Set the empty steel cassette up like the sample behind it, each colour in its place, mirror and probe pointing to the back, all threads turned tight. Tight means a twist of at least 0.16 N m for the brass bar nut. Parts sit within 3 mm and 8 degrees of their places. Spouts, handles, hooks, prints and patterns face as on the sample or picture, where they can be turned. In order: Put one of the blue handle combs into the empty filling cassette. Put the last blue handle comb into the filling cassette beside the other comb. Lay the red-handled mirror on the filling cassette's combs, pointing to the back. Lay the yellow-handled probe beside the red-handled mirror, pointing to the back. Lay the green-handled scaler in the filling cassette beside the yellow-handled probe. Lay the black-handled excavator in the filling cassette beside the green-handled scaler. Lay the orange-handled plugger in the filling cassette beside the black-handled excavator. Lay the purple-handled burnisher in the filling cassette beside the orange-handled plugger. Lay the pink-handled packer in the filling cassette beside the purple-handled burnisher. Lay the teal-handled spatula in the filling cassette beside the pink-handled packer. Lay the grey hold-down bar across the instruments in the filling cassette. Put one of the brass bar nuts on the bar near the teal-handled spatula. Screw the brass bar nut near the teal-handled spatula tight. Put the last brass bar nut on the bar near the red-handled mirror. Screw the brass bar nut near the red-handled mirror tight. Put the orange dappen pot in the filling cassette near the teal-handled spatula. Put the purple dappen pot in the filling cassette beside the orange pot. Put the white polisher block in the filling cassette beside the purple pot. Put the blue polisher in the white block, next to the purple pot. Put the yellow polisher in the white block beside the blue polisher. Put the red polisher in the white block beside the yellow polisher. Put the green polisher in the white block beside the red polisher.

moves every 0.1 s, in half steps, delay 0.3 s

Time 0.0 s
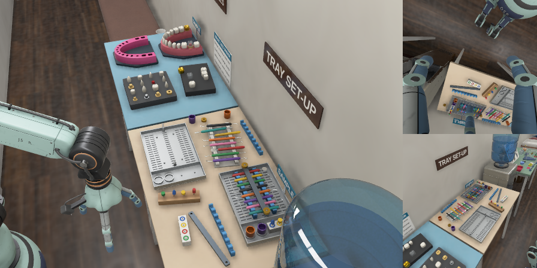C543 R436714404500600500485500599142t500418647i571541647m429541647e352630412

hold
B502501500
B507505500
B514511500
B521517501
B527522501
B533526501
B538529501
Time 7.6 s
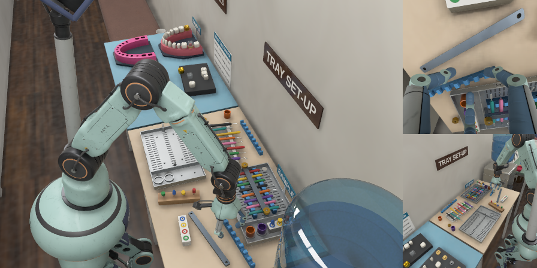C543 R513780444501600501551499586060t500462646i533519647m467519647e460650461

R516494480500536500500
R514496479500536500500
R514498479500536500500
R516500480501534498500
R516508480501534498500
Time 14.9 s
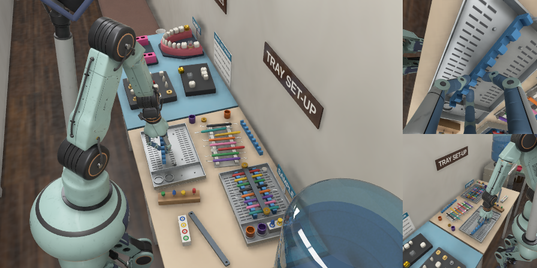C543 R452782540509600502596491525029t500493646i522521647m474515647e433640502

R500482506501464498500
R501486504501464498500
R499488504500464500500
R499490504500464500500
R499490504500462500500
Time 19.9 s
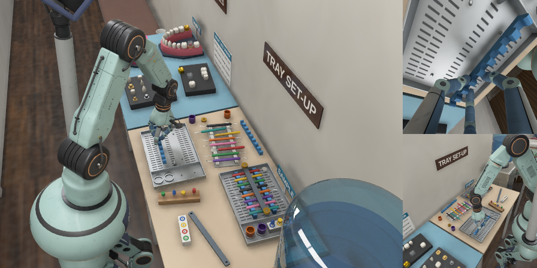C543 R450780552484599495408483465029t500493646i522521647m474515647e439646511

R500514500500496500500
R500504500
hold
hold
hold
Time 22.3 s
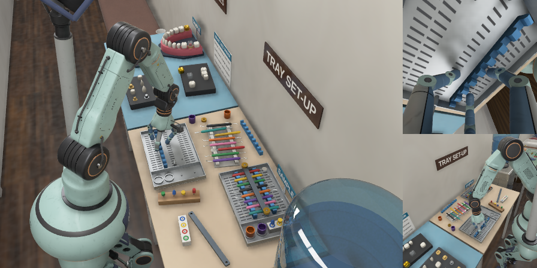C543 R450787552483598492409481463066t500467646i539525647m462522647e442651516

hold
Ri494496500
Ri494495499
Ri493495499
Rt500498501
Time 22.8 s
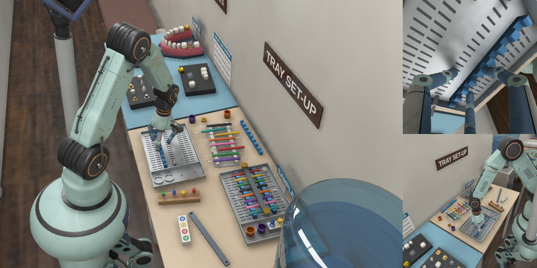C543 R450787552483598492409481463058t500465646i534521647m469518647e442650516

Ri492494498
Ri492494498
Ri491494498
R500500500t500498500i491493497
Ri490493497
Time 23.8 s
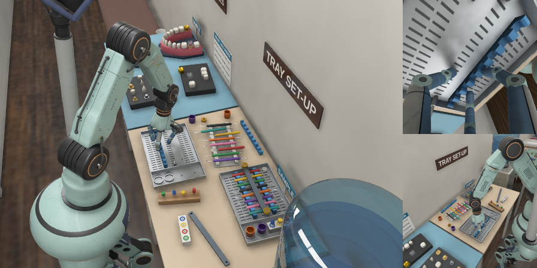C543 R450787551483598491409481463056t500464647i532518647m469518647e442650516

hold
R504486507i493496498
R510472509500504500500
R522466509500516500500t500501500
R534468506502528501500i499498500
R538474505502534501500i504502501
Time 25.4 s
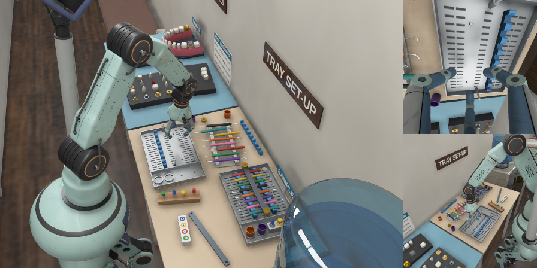C543 R469775556483598506405482524059t500463647i532518646m468519647e445647506

R534494504501536498500
R534494504501536498500
R536496504501536498500
R536496504501538498500
R534496504501538498500
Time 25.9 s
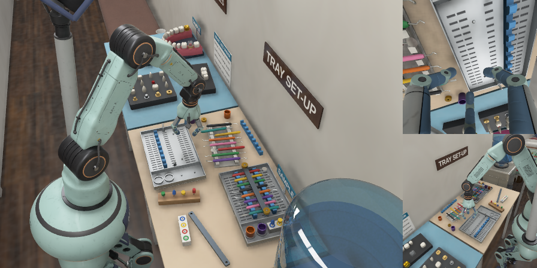C543 R479773557487598512418483555059t500463647i532518646m468519647e448647505

R534496504501536498500
R534498504501536498500
R536498504501538498500
R536498504501536498500
R534498504499536498500
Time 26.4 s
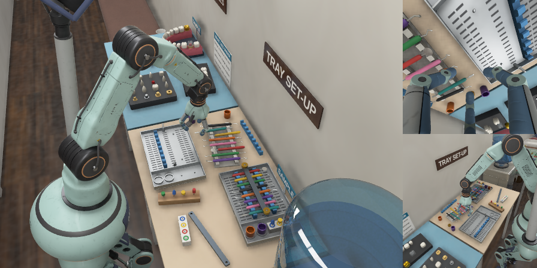C543 R489772558493599516442484580059t500463647i532518646m468519647e450649504

R534498504499536498500
R534498506501538498500
R534498506501538498500
R536500504499536498500
R534500504499536498500
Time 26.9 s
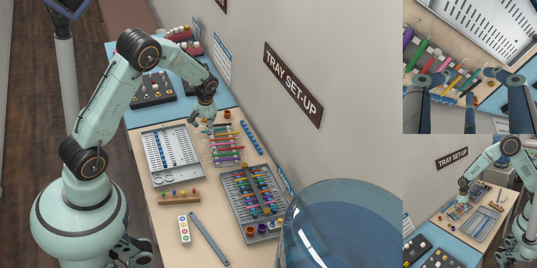C543 R499771559501599516472485595059t500463647i532518646m468519647e452650505

R534500504499536498500
R536500504499536498500
R536502504499536498500
R536500506501538498500
R534502506501538498500
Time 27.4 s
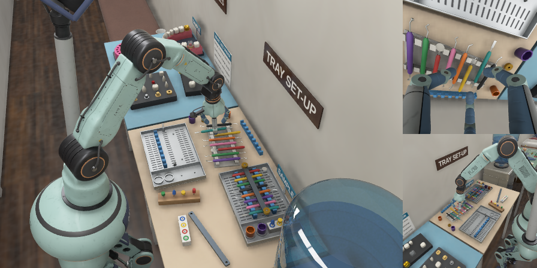C543 R509771560508599514506486599059t500463647i532518646m468519647e455653507

R534502504499538498500
R534502504499536498500
R536502504499536498500
R536504504499538498500
R536506504498538499500
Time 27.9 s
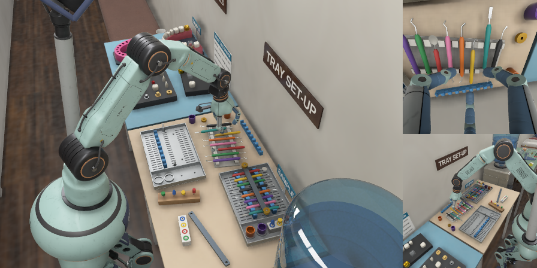C543 R518772562513599509540486591059t500463647i532518646m468519647e458658510

R536504504498536499500
R536506504498536499500
R536508504498538499500
R536508504499538498500
R538510505499536498500
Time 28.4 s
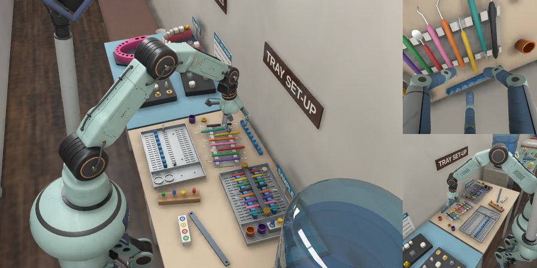C543 R528773563516599502568487572059t500463647i532518646m468519647e463665513

R536514504498536499500
R537520502498536499500
R535522502500532500500
R522514502500520500500
hold
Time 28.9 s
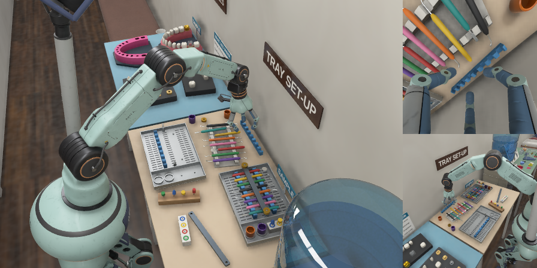C543 R538776564516599494589488544059t500463647i532518646m468519647e469676518

R500500500
hold
R500502500
R504510499500502500500
R506518500500504500500
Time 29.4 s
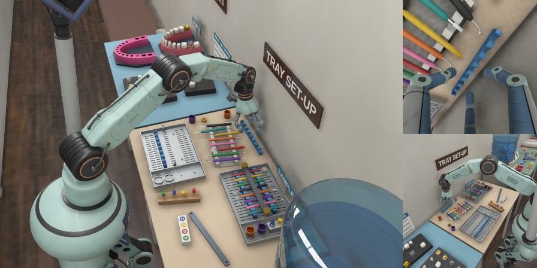C543 R542778564515599492594488532059t500463647i532518646m468519647e471680519

R506514500
hold
hold
hold
hold
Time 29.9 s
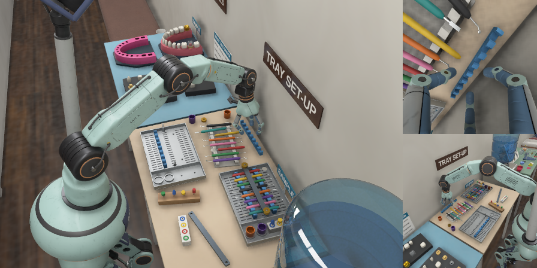C543 R543781564515599492594488531059t500463647i532518646m468519647e472682519

Rt500513501
hold
Rt500514500
Rt500511499
hold
hold
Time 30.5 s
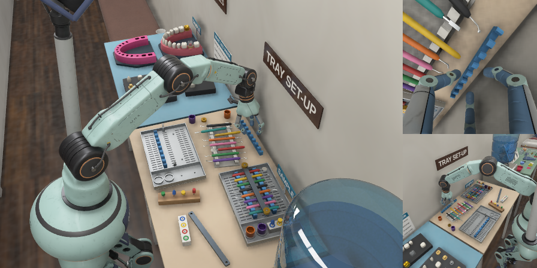C543 R543781564515599492594488531050t500476647i532518646m468519647e472682519

Rt500501500
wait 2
R499510498501502498500
R499522496
R501530496
R503532497501500498500
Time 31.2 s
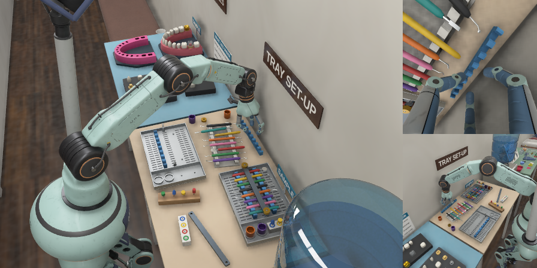C543 R543781564515599492594488531045t500483647i532518646m468519647e472682519

R503526497
R502518499
hold
hold
R500500500
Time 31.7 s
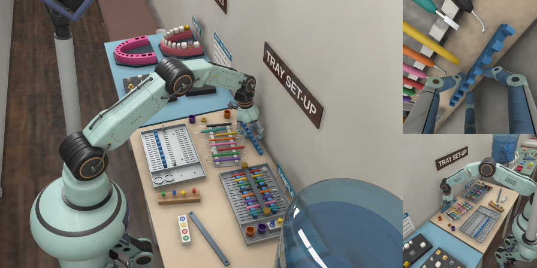C543 R544788563517598492594486530045t500483647i532518646m468519647e474685520

hold
Rt500509500i492496500m508495500
hold
hold
Rt500506499m505496499
Rt500509498i495496500m508494498
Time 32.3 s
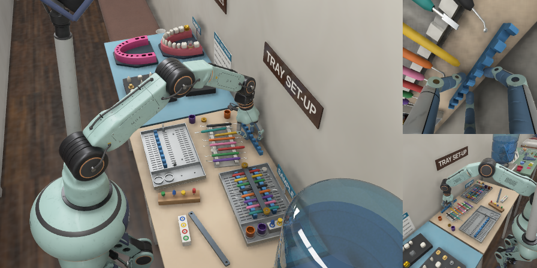C543 R544789563517598492594486530037t500487647i529517647m471517647e474685520

Rt500511496i494494499m510492497
Rt500512494i492492498m511490495
Rt500512492i491489496m511489494
Rt500513491i491488495m511488494
hold
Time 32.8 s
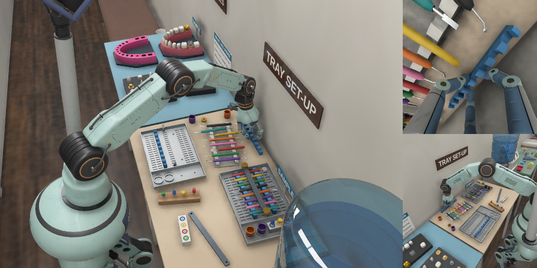C543 R544789563517598492594486530031t500491648i526517648m474516647e474685520

hold
hold
R500484500
R498464499
R488438499
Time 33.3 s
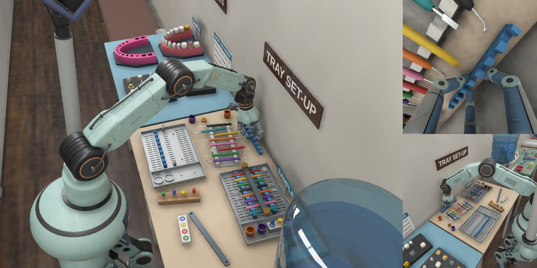C543 R544789563517598492594486530029t500490647i525515647m475515646e474685520

R474422495499500502500
R450424492
R424440488
R406460485497500503500
R399476483
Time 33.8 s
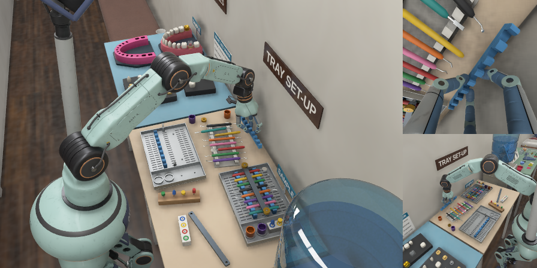C543 R540775562516598492594487530029t500490647i525514647m475515646e468672517

R395492482499502504500
R393500482498502506500
R392508483
R394516484497500503500
R394522484
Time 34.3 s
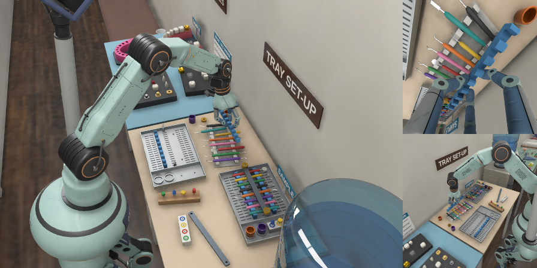C543 R514768557515599491595489530029t500490647i525514647m475515646e453655511

R397526483498500506500
R401530484498502506500
R403536484499502504500
R412540487499500504500
R431540488499500504500
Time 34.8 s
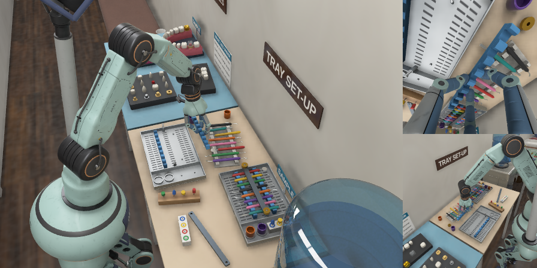C543 R485773553512599490595492530029t500490647i525514647m475515646e443647509

R459536492
R480526496
R494514500
hold
hold
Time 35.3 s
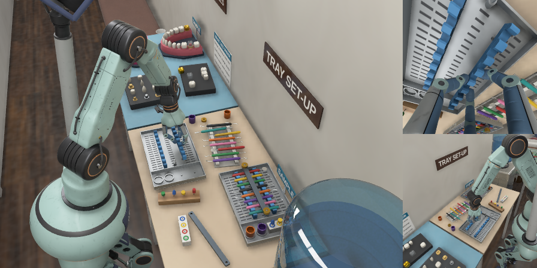C543 R467783549510599489595494529029t500490647i525514647m475515646e441648513

hold
hold
R501506502503502503500
R503514503505504504500
R503516503
R501514502
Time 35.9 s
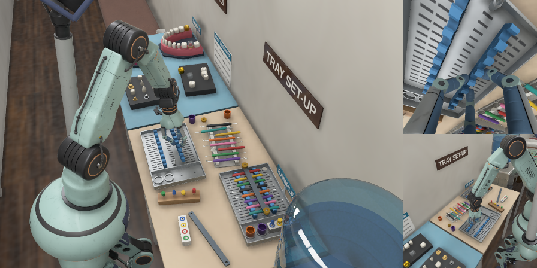C543 R466784550509599489596494529029t500490647i525514647m475515646e441649514

R500508500
R500502500
R500500500
hold
hold
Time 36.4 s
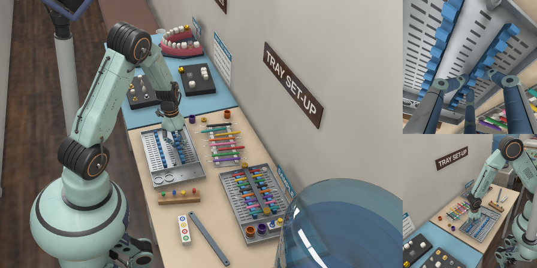C543 R467787550508599491596495527029t500490647i525514647m475515646e443650515

Rt500501500i500499500m500499500
Rt500501500i500500501m500500501
Rt500498500i502501500m498501500
Rt500497499i503502499m497502499
R500502500t500484499i509504499m491504499
Rt500474498i513507499m486507500
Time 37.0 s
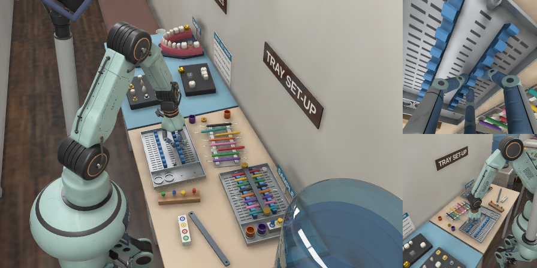C543 R467787550508599491596495527032t500488648i526516647m474516647e443650515

Rt500480499i508504500m491504500
Rt500491500i501500500m499500500
R500492500i495497500m505497500
R498478501i494497500m506496500
R497468503
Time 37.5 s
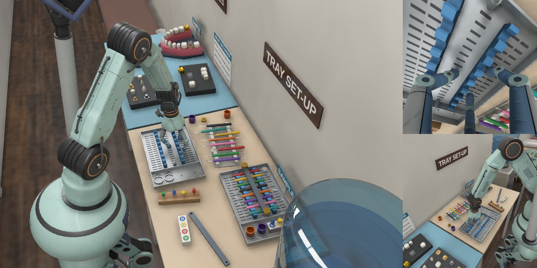C543 R467788550508599491596495527065t500464646i537521646m463522646e443650515

R497470503
R498480501
R499490502
R500498500
hold
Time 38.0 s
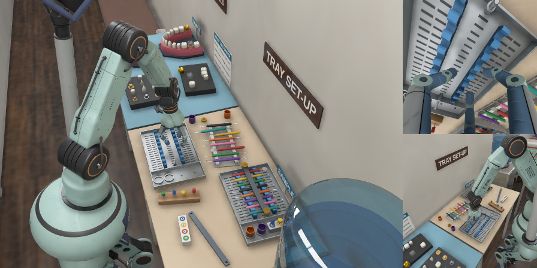C543 R466781551508599491596495527055t500464647i531518646m469518646e440647512

hold
R511498499502510501500
R521496498502520501500
R529494494501528502500
R536494492503532503500
R538494492504536501500
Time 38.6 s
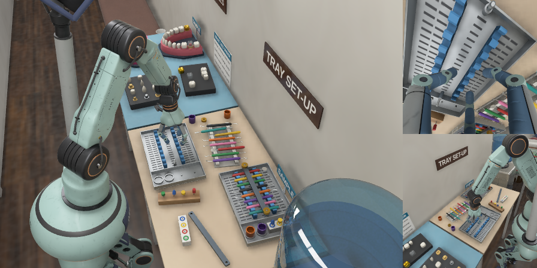C543 R468781551507599491597495522055t500464647i531518646m469518646e441647511

R538494492504536501500
R537494494504536501500
R537494494504536499500
R538494492502536499500
R538494492502536501500
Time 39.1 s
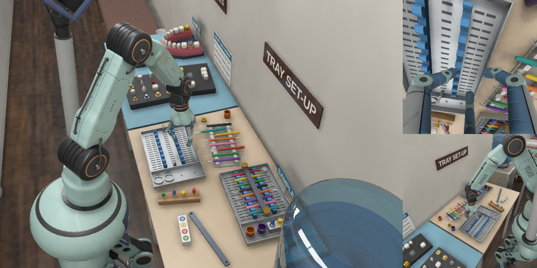C543 R477779549503600492600497491055t500464647i531518646m469518646e445648509

R538494492504536501500
R536494492504536499500
R536494492504536499500
R537496494502536499500
R538496492502536499500
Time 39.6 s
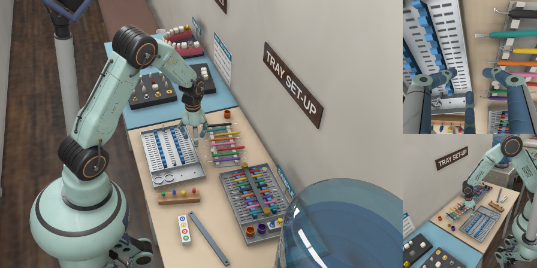C543 R487777547500600495591498458055t500464647i531518646m469518646e449649506

R536496492504536499500
R538496492505536497500
R538498492503536497500
R538498492502536499500
R537498494502536499500
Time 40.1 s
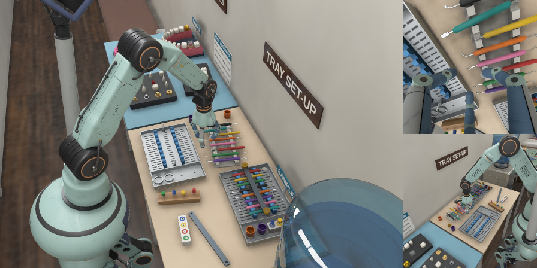C543 R497776545500600499571499429055t500464647i531518646m469518646e453651504

R538500492503536497500
R535502494503536497500
R537502494503536497500
R538504492501534496500
R537510494501534496500
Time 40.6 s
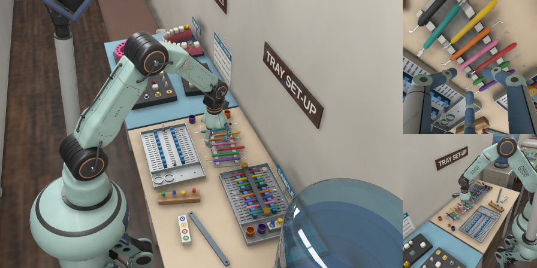C543 R508776543502600501542500409055t500464647i531518646m469518646e457653503

R533518493501532496500
R522522496501520498500
R509522498500508500500
R504512501
R500504500
